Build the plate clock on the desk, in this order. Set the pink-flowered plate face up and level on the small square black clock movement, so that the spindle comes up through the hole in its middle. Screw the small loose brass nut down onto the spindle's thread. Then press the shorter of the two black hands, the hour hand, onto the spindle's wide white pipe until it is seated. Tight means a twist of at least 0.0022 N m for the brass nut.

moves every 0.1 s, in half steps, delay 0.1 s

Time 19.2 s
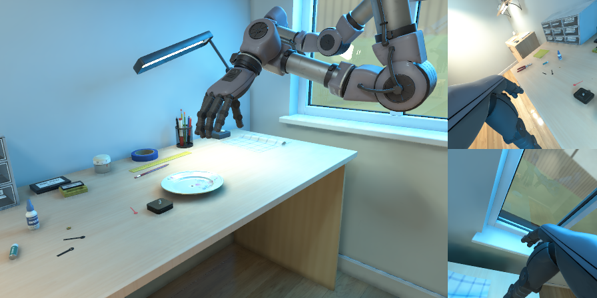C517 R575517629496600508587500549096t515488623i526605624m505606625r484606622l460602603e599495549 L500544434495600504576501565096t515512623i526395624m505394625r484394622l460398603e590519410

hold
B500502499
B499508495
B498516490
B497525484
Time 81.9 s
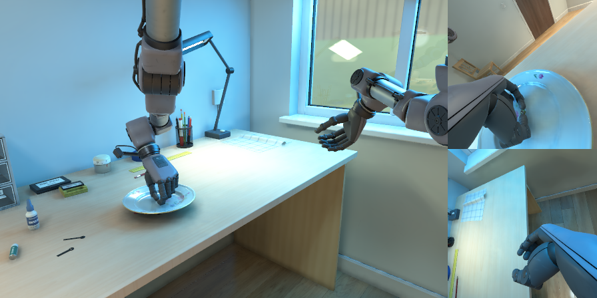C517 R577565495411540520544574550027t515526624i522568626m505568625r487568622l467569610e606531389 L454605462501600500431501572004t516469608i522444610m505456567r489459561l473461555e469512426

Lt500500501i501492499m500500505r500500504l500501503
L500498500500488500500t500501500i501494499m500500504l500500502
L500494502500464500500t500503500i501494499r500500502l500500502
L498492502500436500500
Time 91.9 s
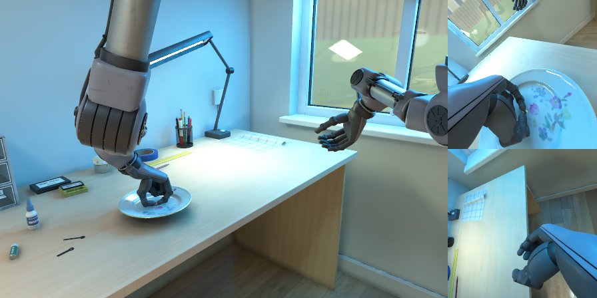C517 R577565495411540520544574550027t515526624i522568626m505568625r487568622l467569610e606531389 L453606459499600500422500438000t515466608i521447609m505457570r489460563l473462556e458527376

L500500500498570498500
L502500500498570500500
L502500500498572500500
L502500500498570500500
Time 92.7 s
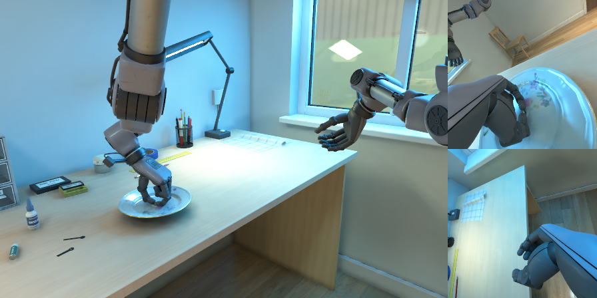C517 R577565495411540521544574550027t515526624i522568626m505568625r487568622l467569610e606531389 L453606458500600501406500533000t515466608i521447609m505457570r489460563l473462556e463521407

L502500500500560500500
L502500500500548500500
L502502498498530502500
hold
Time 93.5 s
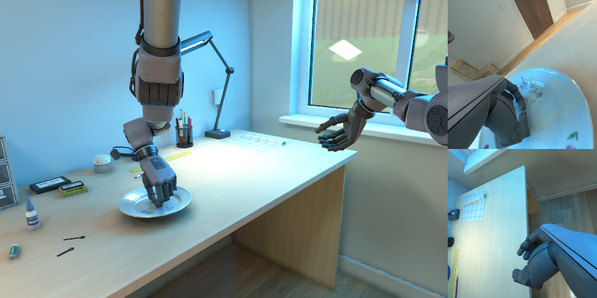C517 R577565495411540520544575550027t515526624i522568626m505568625r487568622l467569610e606531389 L453605458500600500431500573000t515467608i521446609m505457570r489460563l473462556e469516419

hold
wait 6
Lt501498499
Lt501499500i500501500
Lt499500500i500499500
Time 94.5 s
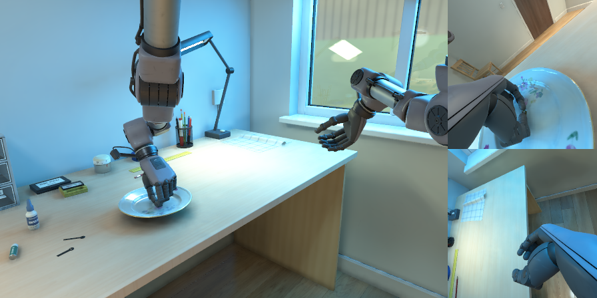C517 R577565495411540520544575550027t515526624i522568626m505568625r487568622l467569610e606531389 L453605458500600500431500573000t516467608i521446609m505457570r489460563l473462556e469517419

Lt500501500
hold
Lt500502500i500498500
Lt500503500i500498500
Lt500507500i501494500
Lt500505500i501493500m500500502r500500502l500501502
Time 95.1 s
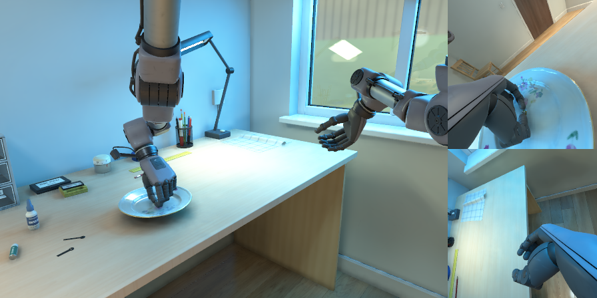C517 R577565495411540520544575550027t515526624i522568626m505568625r487568622l467569610e606531389 L453605458500600500431500573003t515468608i522444609m505457570r489460563l473462556e469517419

Lm500500503
Lt500499500i500497500m500500503r500500502l500501502
L500498500500484500500t500502500i500495500m500500502r500500502
L500494500500460500500l500500501
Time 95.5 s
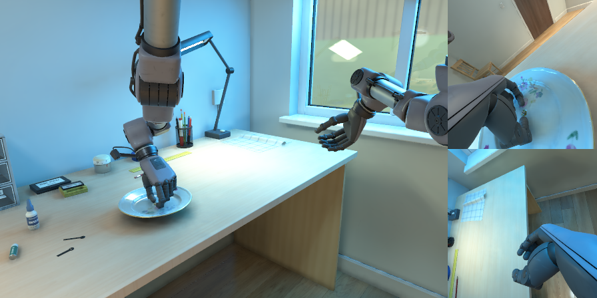C517 R577565495411540520544575550027t515526624i522568626m505568625r487568622l467569610e606531389 L453605458500600500431500573011t515473608i522437609m505457573r489460565l473463558e469516419

L498492500500432500500t500502500
L496494500500406500500
L496496500500394498500
L498498498500388498500
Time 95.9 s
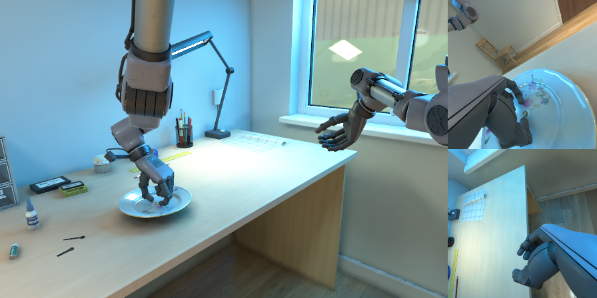C517 R577565495410540520544575550027t515526624i522568626m505568625r487568622l467569610e606531389 L453604459499600500407499536015t515475608i523433609m505457574r489460566l473463559e463521407

L500498498500386498500
L500500500502388498500
L498500500502388498500
L498500498502388498500
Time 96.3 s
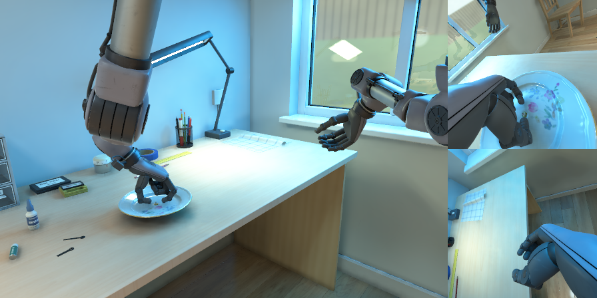C517 R577565495410540520544575550027t515526624i522568626m505568625r487568622l467569610e606531389 L453604459499600499409499458015t515475608i523433609m505457574r489460566l473463559e457526383

L498500498502398500500
L500500500502414500500
L502498502504442500500
L500498500504474500500
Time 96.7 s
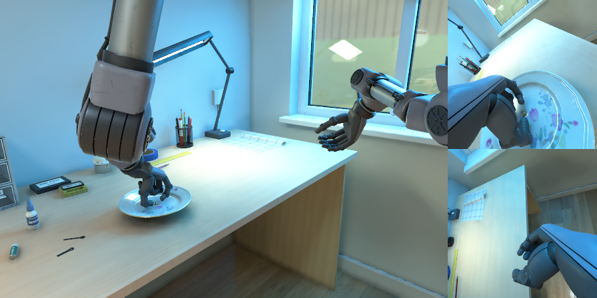C517 R577565495411540520544575550027t515526624i522568626m505568625r487568622l467569610e606531389 L452604458501600499460499408015t515475608i523433609m505457574r489460566l473463559e464528366

hold
hold
hold
hold
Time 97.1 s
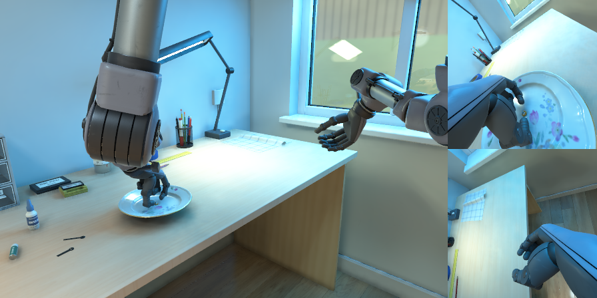C517 R577565495411540520544575550027t515526624i522568626m505568625r487568622l467569610e606531389 L452604459501600501471501404015t515475608i523433609m505457574r489460566l473463559e466529364

hold
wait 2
L496506501498472500500t500498500i500502500
L494510503498450500500t500499500i500501500
L498510502500460500500t501496499i500503499m500500499r500500498l500500499
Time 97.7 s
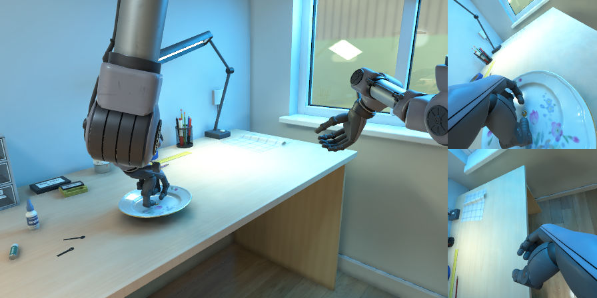C517 R577565495410540520544575550027t515526624i522568626m505568625r487568622l467569610e606531389 L452604459501600500478500403014t515474608i523434609m505457574r489460566l473463559e468529363

L498506502502484502500t500498500i500502500m500500501r500500499l500500501
Lt500496501i500504501r500500501l500500501
Li500504501m500500501r500500501
Lt500497500i500505500
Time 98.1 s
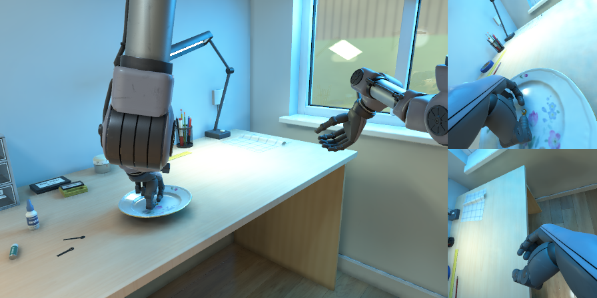C517 R577565495411540520544575550027t515526624i522568626m505568625r487568622l467569610e606531389 L451606459500600500496500400010t516471608i522437609m505457574r489460565l473463560e472530363

Lt500497500i500505500
Lt500497500i500505500
Lt500497500i500505500
Lt500497500i500505500
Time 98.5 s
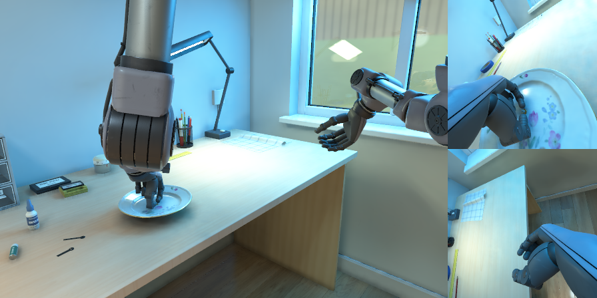C517 R577565495411540520544575550027t515526624i522568626m505568625r487568622l467569610e606531389 L451605459500600500496500400003t516467608i522443610m505457575r489460566l473463560e472530363

Lt500497500i500505500
Lt500496500i500499500
Lt500499499i500502499l500500499
Lt501496498i500504497m500500498r500500498l500500498
L500502500500502500500t500497498m500500497r500500497l500500497
L500502498500514500500i499506497m500500497r500500497
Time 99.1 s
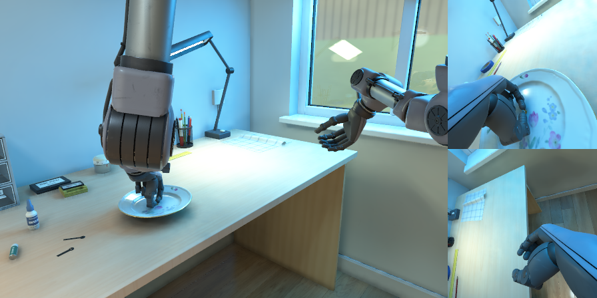C517 R577565495411540520544575550027t515526624i522568626m505568625r487568622l467569610e606531389 L451605459500600500496500400000t516465608i522446610m505457574r489460566l473462559e472530363

L500500498500526500500t501495498m500500497r500500497l500500497
L500500500500532500500i500507497m500500497r500500497
L500502500500532500500t501493497m500500497r500500497l500500498
L500502500500522500500i499507496m500500497r500500497l500500498
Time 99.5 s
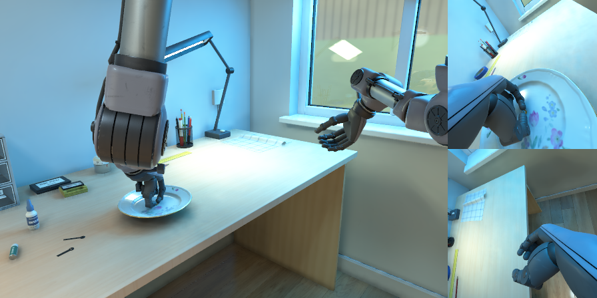C517 R577565495411540520544575550027t515526624i522568626m505568625r487568622l467569610e606531389 L451605459500600500481500402000t516465609i521446610m505457570r489460561l473462556e469529364

hold
Lm500500497r500499498l500499498
hold
Lm500500497r500499498l500499498
